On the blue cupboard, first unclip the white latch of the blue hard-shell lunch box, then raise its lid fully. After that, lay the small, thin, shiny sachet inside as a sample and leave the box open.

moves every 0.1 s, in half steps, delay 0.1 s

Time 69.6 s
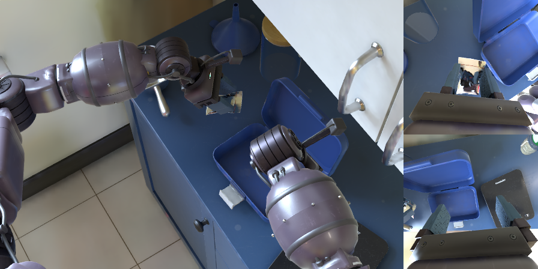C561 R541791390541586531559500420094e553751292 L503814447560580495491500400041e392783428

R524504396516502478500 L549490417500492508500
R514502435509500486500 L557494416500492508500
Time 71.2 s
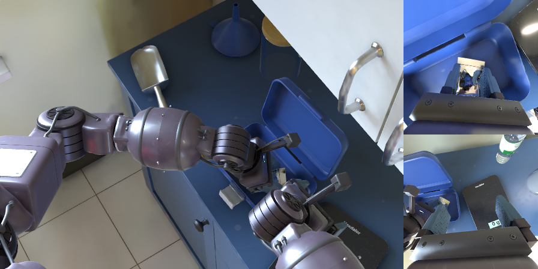C561 R545791374552577538559500419094e559752278 L526833411550587503505500400041e418798420

hold
hold
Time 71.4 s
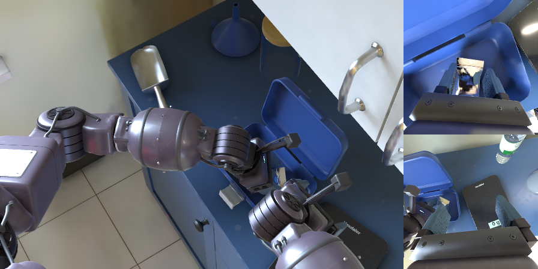C561 R545791374552577538559500419094e559752278 L526833411550587503505500400066e418798420

hold
hold
L495470497
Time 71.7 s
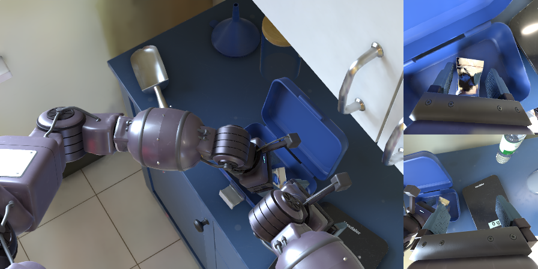C561 R545791374552577538559500419094e559752278 L526833411550587503505500400066e418798420

L490440494
L489418494
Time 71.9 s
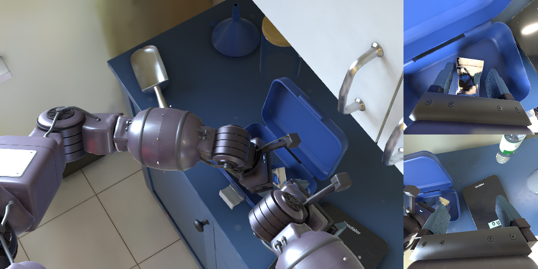C561 R545791374551577538559500419094e559752278 L526830411550587503505500400066e417796421

L488420490500500498528
L481420486498500492500
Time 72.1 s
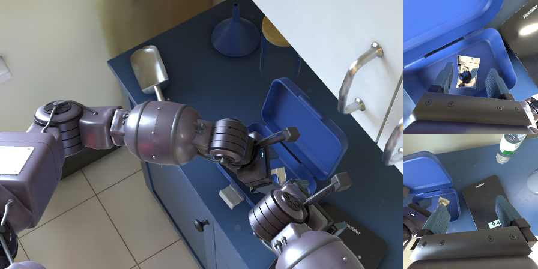C561 R545791374552577538559500419094e559752278 L524821410550586503505500400066e417793423

L468420476499500486500
L456416467502500479500
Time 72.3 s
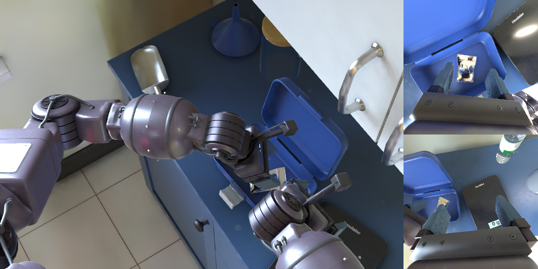C561 R545791374551577538559500419094e559752278 L522813408553585502505500400066e414790425

L453418463501500475500
L468446474500500482500
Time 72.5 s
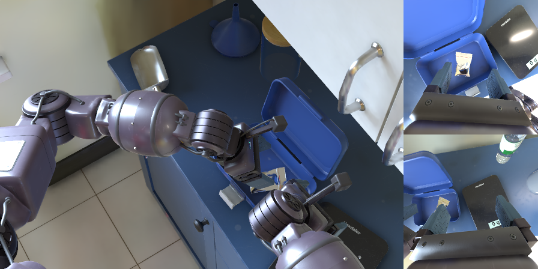C561 R545791374552577538559500419094e559752278 L518805404560580503505500400086e409789426

hold
hold
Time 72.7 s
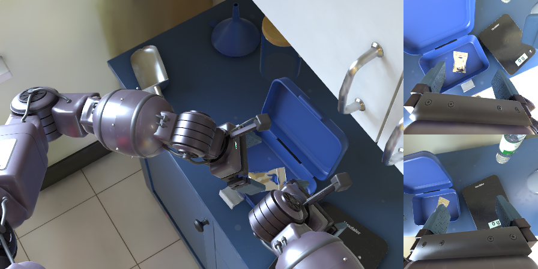C561 R545791374552577538559500419094e559752278 L515800402564577503505500400094e407789426

hold
hold
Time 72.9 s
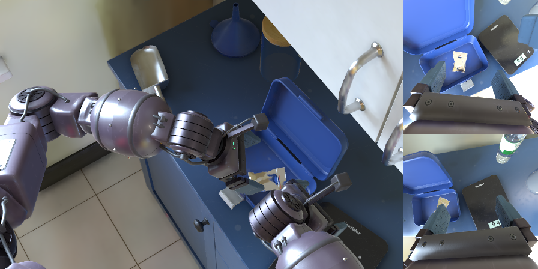C561 R545791374551577538559500419094e559752278 L515800402564577503505500400094e407789426

hold
hold
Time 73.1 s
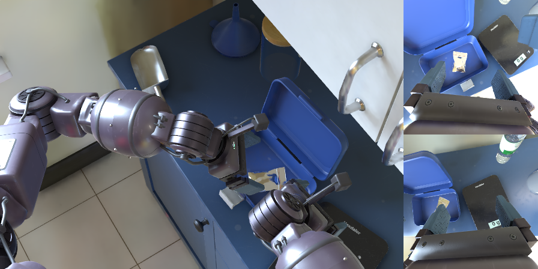C561 R545791374552577538559500419094e559752278 L515800402564577503505500400094e407789426

hold
hold
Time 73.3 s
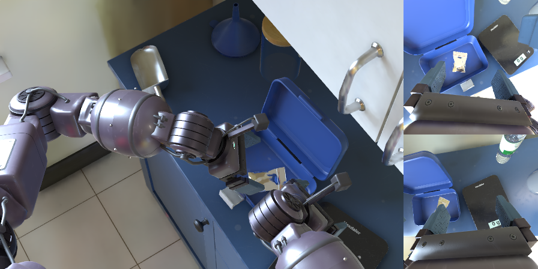C561 R545791374552577538559500419094e559752278 L515800402564577503505500400094e407789426

hold
hold
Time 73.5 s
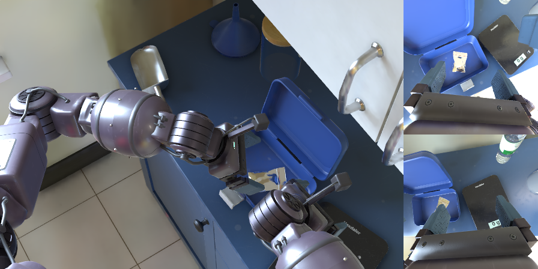C561 R545791374552577538559500419094e559752278 L515800402564577503505500400094e407789426

hold
hold
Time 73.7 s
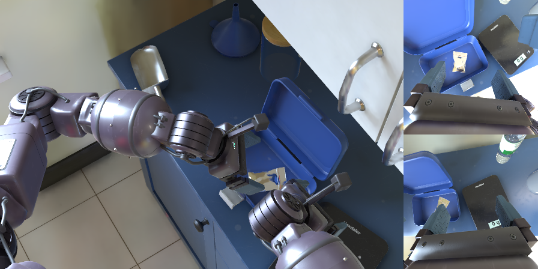C561 R545791374552577538559500419094e559752278 L515800402564577503505500400094e407789426

hold
hold
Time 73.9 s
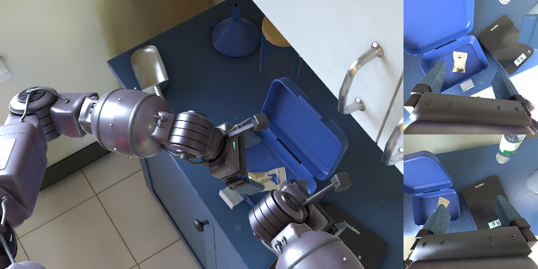C561 R545791374552577538559500419094e559752278 L515800402564577503505500400094e407789426

done
